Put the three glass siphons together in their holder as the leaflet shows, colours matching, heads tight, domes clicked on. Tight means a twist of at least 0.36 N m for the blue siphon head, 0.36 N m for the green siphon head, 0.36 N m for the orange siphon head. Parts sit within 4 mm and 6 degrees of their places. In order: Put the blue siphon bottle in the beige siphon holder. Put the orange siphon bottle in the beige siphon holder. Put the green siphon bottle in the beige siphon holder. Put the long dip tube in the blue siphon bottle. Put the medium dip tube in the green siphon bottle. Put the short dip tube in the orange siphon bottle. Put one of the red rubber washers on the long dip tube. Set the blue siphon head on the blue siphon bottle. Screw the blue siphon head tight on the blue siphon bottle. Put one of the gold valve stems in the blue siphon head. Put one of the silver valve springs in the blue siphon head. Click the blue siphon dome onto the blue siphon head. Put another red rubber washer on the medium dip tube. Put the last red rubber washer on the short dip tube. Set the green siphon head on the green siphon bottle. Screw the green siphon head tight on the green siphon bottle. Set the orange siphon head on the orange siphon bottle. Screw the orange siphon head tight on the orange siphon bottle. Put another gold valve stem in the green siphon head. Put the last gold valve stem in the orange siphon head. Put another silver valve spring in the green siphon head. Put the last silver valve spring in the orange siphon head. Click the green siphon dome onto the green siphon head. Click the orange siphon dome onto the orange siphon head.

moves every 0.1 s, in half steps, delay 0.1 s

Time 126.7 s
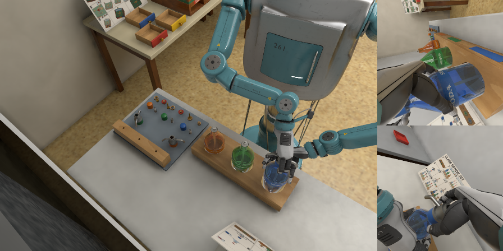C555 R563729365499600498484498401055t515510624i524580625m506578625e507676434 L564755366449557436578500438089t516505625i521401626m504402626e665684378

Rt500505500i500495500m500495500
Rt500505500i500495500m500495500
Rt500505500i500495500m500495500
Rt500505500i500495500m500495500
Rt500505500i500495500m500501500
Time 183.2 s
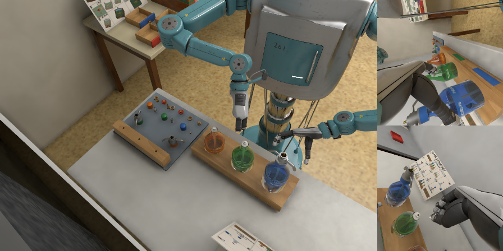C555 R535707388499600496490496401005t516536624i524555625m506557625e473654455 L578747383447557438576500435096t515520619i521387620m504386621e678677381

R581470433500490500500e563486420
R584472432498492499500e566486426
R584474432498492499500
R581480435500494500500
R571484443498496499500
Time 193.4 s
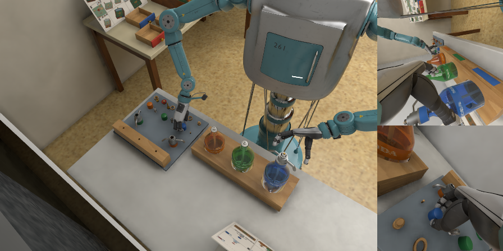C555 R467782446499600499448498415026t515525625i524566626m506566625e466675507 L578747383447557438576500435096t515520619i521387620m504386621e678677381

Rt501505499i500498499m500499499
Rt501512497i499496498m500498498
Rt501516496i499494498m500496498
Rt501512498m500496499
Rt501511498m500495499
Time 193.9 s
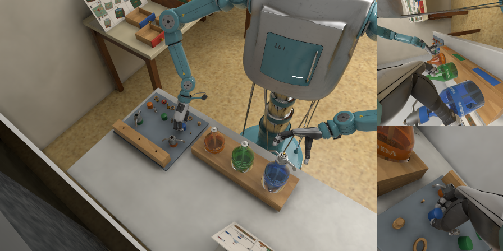C555 R467782446499600499448498415024t515527624i524566625m506566625e466675507 L578747383447557438576500435096t515520619i521387620m504386621e678677381

hold
Rt501511497i499493499m500495498
Rt502512497
Ri499493498m500494498
hold
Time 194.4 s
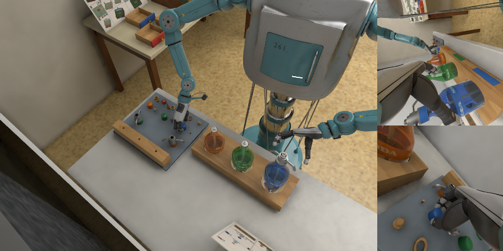C555 R467782446499600499448498415024t515527624i524566626m506566625e466675507 L578747383447557438576500435096t515520619i521387620m504386621e678677381

R500490500t501513497i499493498
R500472500t501513496
R505448496500498500500t501514496i499492498e488462513
R513422489500496500500e486448519
R522406479500494500500e488446523
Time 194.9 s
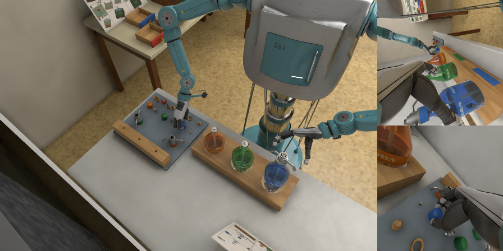C555 R468774445499600499449498414024t515527624i524566625m506566625e464668510 L578747383447557438576500435096t515520619i521387620m504386621e678677382

R537402470500492500500t502515496i498491498m500493497e492454519
R548406461500490500500
R557414452500488500500
R561420446500488500500
R565426444500488500500
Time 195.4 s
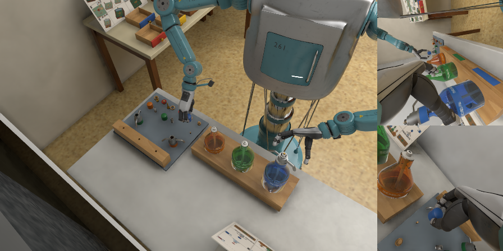C555 R479750436498600499456498410024t515527624i524566626m506565625e462660511 L578747383447557438576500435096t515520619i521387620m504386621e678677382

R568430440500488500500
R572434438500488500500e491494434
R573438437500488500500e493494421
R576442436500486500500e498494414
R577446435501486498500e505496407
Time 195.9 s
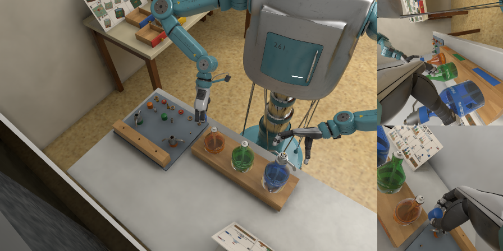C555 R500730418498600499468498405024t515527624i524566626m506565625e460659493 L578747383447557438576500435096t515520619i521387620m504386621e678677381

R578448433501486498500e511492402
R578450433500486500500e518490400
R579452431500486500500e527488398
R581454433500486500500e535488400
R582456431498486499500e543484403
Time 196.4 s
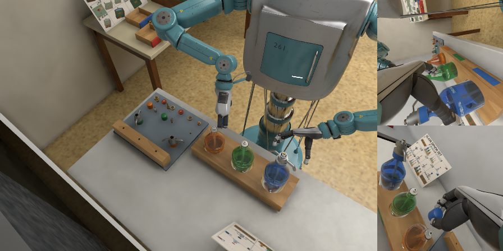C555 R521718401499600499480499402024t515527624i524566626m506565625e466656467 L578747383447557438576500435096t515520619i521387620m504386621e678677381

R582458431498488499500e547482408
R582462431500488500500e554484411
R583462429500488500500e560484417
R583464429498488499500e565484424
R583466429498490499500e568484430
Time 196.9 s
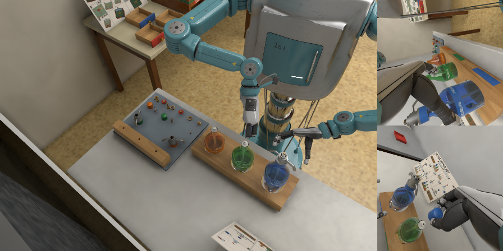C555 R540708385499600499490499401024t515527624i524566626m506565625e481652444 L578747383447557438576500435096t515520619i521387620m504386621e678677382

R583470429498490499500e575486433
R578472433497492500500
R569478442497494500500
R550488458500496500500
R528498476
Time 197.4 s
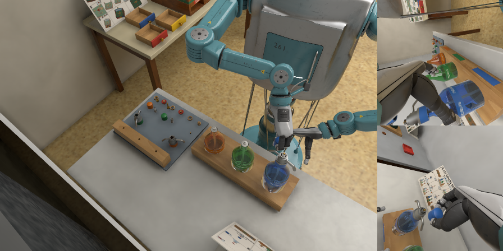C555 R561701368499600499497499400024t515527624i524566626m506565625e500649430 L578747383447557438576500435096t515520619i521387620m504386621e678677381

R511504488
hold
hold
hold
R500514500
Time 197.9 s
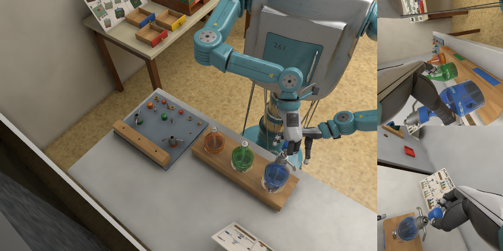C555 R563702366499600499498499400024t515527624i524566626m506565625e501650430 L578747383447557438576500435096t515520619i521387620m504386621e678677381

R499526502
R499532502
R500530500
R500530500
R500526500e502508501
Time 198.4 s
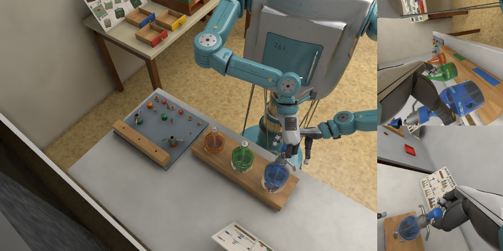C555 R563709366499600499498499400024t515527624i524566626m506565625e502654430 L578747383447557438576500435096t515520619i521387620m504386621e678677381

R500522500
R502520501
R502516501
R500512500
R500510500
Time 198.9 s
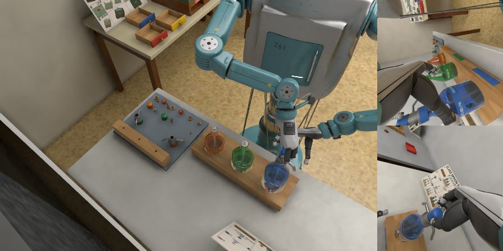C555 R563714366499600499498499400024t515527624i524566626m506565625e502656430 L578747383447557438576500435096t515520619i521387620m504386621e678677382

R500508500
R500506500
R500506500
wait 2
R500500500
R500496500
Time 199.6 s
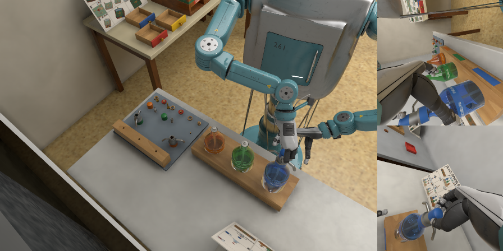C555 R563715366499600498498498400024t515527624i524565626m506565625e502657430 L578747383447557438576500435096t515520619i521387620m504386621e678677382

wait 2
Rt501508498i499496499m500497499
Rt500500499i500499500m500499500
Rt500499500i500501500m500501500
R502498501t500499500i500502500m500502500
Rt500499500i500502500m500502500
Rt500498500i500503500m500503500
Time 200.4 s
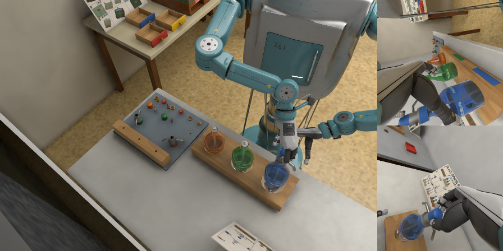C555 R563714366499600499498499400029t515524624i524568626m506568625e502656430 L578747383447557438576500435096t515520619i521387620m504386621e678677382

Rt500493500i500508500m500508500
Rt500494500m500508500
Rm500505500
hold
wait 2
R500494500
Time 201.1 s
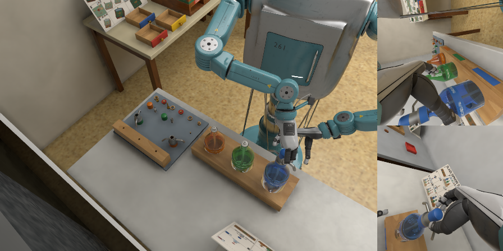C555 R563714366499600499498499400043t515518624i524576626m506575625e502656430 L578747383447557438576500435096t515520619i521387620m504386621e678677382

R500484500
R500470500
R500458500
R500456500
R500466500
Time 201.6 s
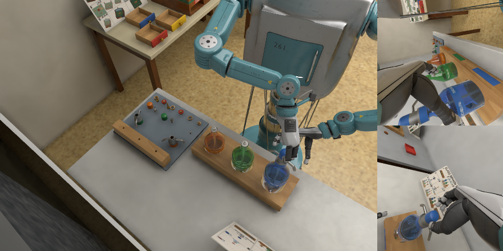C555 R563706366499600499498499400043t515518624i524576626m506575625e502652430 L578747383447557438576500435096t515520619i521387620m504386621e678677382

R500478500e498482499
Re497490500
hold
hold
Ri500501500m500499500
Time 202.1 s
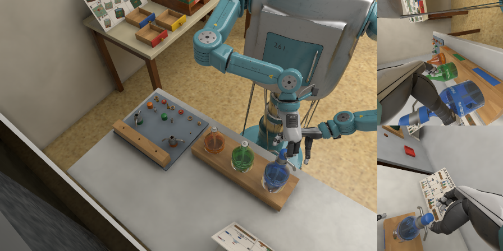C555 R563703366499600499498499400043t515518624i524576626m506575625e501650430 L578747383447557438576500435096t515520619i521387620m504386621e678677382

Rt500493501i498509501m499491497
Rt500482502i496520501m499476479
Rt501477500i494522499m500470459
Rt501477497i495518497m500479459
Ri495512497m501493475
Rt500492498m501498491
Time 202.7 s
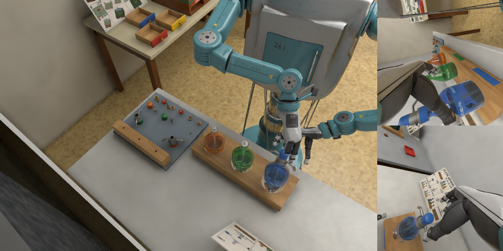C555 R563703366499600499498499400068t515490624i517603625m506543580e501650430 L578747383447557438576500435096t515520619i521387620m504386621e678677382

Rm500500495
Rm500500495
hold
hold
hold
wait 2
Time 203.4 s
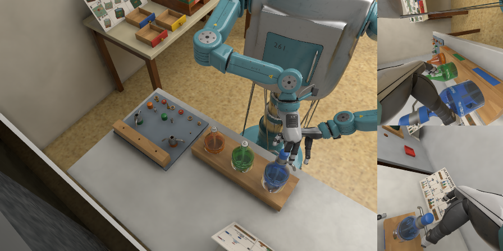C555 R563703366499600499498499400072t515487623i515606624m506543574e501650430 L578747383447557438576500435096t515520619i521387620m504386621e678677382

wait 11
R486506509t500511502i500489502
R469514522500502500500t500516502i500483502
R446526540500506500500t500515501i500484501
R431532554500508500500t500511500i500488500e437512543
R423538563500512500500t500510500i500489500e430512553
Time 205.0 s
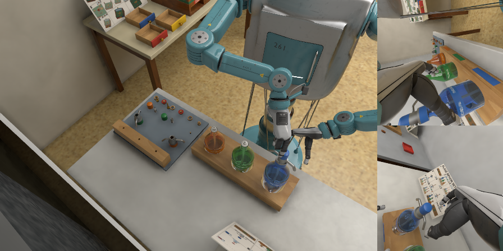C555 R553708373499600498494498400046t515504625i515587625m506543574e492653436 L578747383446557438576500435096t515520619i521387620m504386621e678677382

R419540567500514500500t500512500i500488500e432518560
R418540569500514500500t500511500i500490500e435520566
R420540570500514500500t500508500i500495500e438518571
R421540571500516500500t500500499i500497500e443518575
R421540571502518501500t501509498i501488498m500500498e448520579
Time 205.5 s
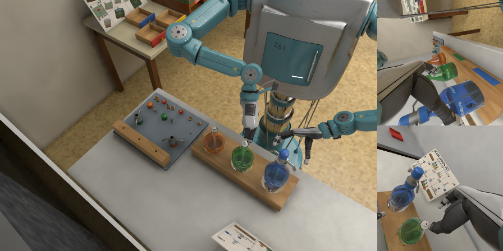C555 R532718391499600497481497402027t515517625i516575626m506543574e474657454 L578747383447557438576500435096t515520619i521387620m504386621e678677382

R423540573502518501500t500502500i500499500m500500501e455520583
R423540573500518500500t500507499i500495499m500500499e457514590
R423540575500518500500t499498501i499506501m500500501e466512591
R425542577500520500500e471510595
R426542575500520500500e478508595
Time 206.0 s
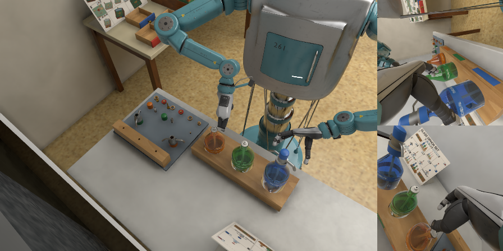C555 R511729411499600497465497406023t515521624i515573625m506543574e464661478 L578747383447557438576500435096t515520619i521387620m504386621e678677382

R428542576500520500500e482504596
R428542579500520500500e490500596
R428542579500520500500
R430542580499518502500
R431544581502518501500
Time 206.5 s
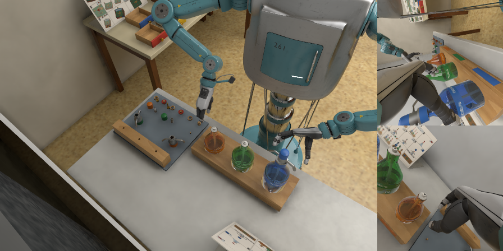C555 R491741433498600497448497415024t515520625i515574626m506543574e461661503 L578747383447557438576500435096t515520619i521387620m504386621e678677382

R433544580502518501500
R434546578500518500500
R436548582500518500500
R439550581500516500500
R441554581500514500500
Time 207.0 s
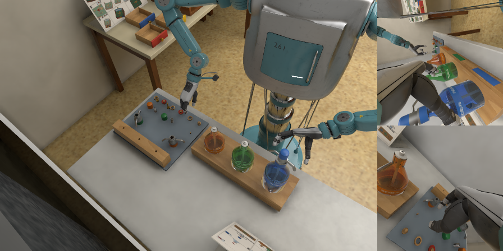C555 R475752452498600498436497423024t515520625i515574626m506543574e464658521 L578747383446557438576500435096t515520619i521387620m504386621e678677382

R444558578499514502500
R450564570499512502500
R459566560500510500500
R476558537e497520480
R490544517500504500500
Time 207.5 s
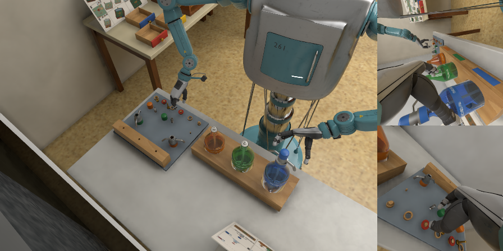C555 R463769469498600497429496430024t515520625i515574626m506543574e465660523 L578747383447557438576500435096t515520619i521387620m504386621e678677382

R498522503
R502508501
hold
hold
R500516500
R502534501
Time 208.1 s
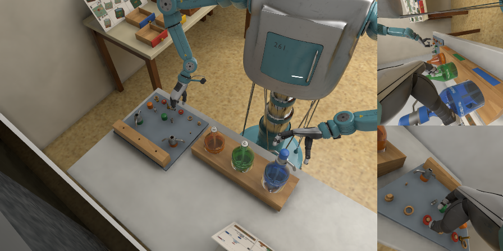C555 R463772469497600497428496430024t515520625i515574626m506543574e465663520 L578747383447557438576500435096t515520619i521387620m504386621e678677382

R502544501
R500544503
R500536503
R500524500
R500512500
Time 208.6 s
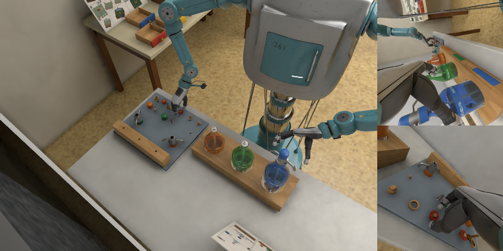C555 R463782469497600497428496430024t515520625i515574626m506543574e466670515 L578747383447557438576500435096t515520619i521387620m504386621e678677382

hold
hold
Rt500505500i500496500
Rt500507500i500494500
Ri500494500
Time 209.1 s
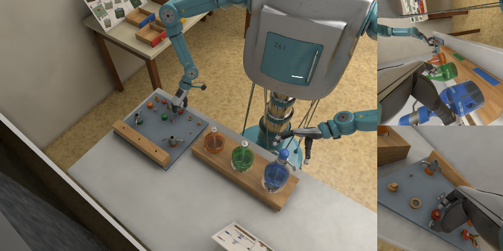C555 R463783470497600497428496430018t515524625i515570626m506543574e466671515 L578747383447557438576500435096t515520619i521387620m504386621e678677382

Rt500506500i500494500
Rt500505500i500494500
Rt500505500i500494500
Rt500502499i500497499
Rt501506498i501493498m500500499
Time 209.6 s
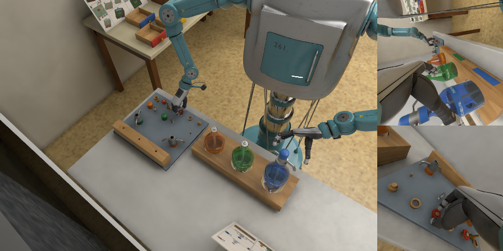C555 R463783469497600497428496430012t515528625i515566626m506543574e466671515 L578747383447557438576500435096t515520619i521387620m504386621e678677382

Rt501510497i501490497m500500497
Rt501511497i501490497
Rt501511497i501489497m500500497
Rt501511497m500500497
Rm500500497
Rm500500497
hold
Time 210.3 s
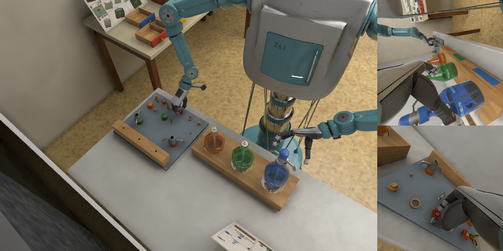C555 R463783470497600497428496430011t515529624i515565625m506544567e466671515 L578747383447557438576500435096t515520619i521387620m504386621e678677382

Rm500500497
R500490500
R500472500m500500497
R503448492
R510426480
R520414462500496500500m500501499
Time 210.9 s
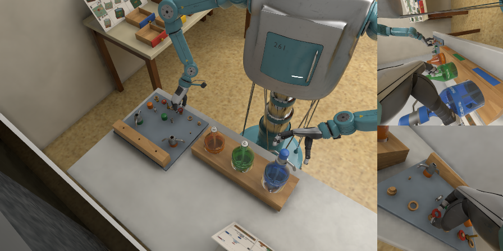C555 R464775469497600498428496430011t515529624i515565625m506544564e465664520 L578747383447557438576500435096t515520619i521387620m504386621e678677382

R529414447500494500500
R535420434500494500500
R543426427500494500500e490484483
R548430424500494500500e488494472
R552434421500492500500e488502459
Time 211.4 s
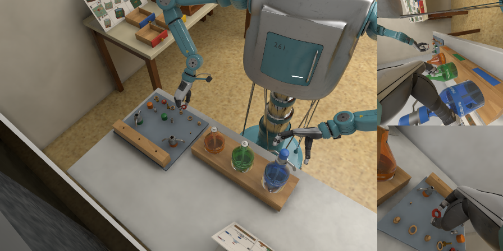C555 R473754453497600497432496427011t515529624i515565625m506544563e463658519 L578747383447557438576500435096t515520619i521387620m504386621e678677382

R555440421501492498500
R556444419500492500500
R561448419500492500500
R564450418498492499500
R566452419500492500500e498510404
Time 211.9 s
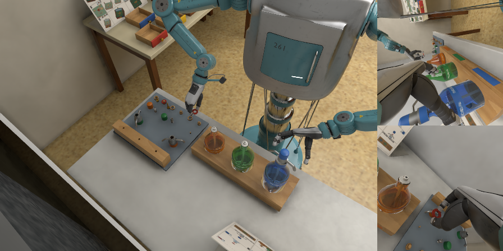C555 R490737430498600497438496422011t515529624i515565625m506544563e461661501 L578747383447557438576500435096t515520619i521387620m504386621e678677381

R567454420500492500500e505504395
R572458421500492500500e512504391
R573462422500492500500e522506390
R575464423500492500500e529502392
R578466423498492499500t500511497i502489497m500501499e540500393
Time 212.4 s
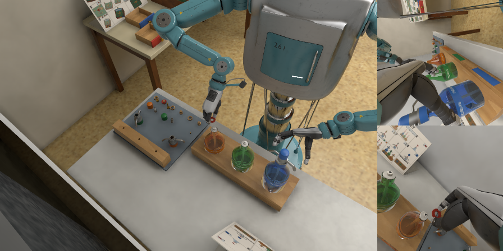C555 R507727412498600497443497418011t515529624i515565625m506544563e465662473 L578747383447557438576500435096t515520619i521387620m504386621e678677382

R579470424498494499500e547502398
R583474427500494500500e556502402
R578482433500494500500e558504413
R569488446e556504429
R550500462
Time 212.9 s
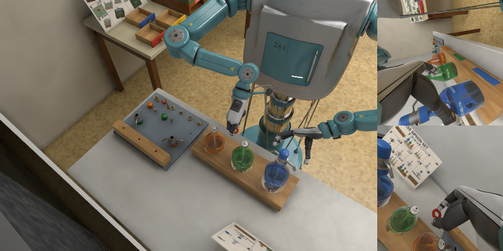C555 R528721393498600497448497415012t514529624i515565625m506545562e479663449 L578747383447557438576500435096t515520619i521387620m504386621e678677382

R527510480498498499500
R510514493
hold
hold
hold
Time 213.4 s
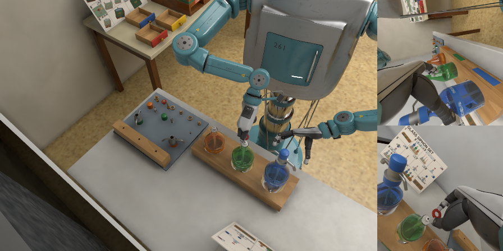C555 R533722389499600497448496414012t514529624i515565625m506545562e482665446 L578747383447557438576500435096t515520619i521387620m504386621e678677382

R502514501
R502530501
R503538502
R502538501
R502532501
